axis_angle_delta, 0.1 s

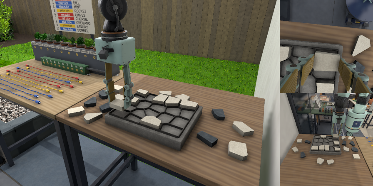R 515 -394 109, 1 0 -100, 3 100 0, 66. Camera -16 -826 472, 76 48 -44, 53 -85 -2

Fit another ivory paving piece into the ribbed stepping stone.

position: -0.3 0.0 -0.4; rotation: -0.18 0.38 0.91 1.7; gripper: 5.5
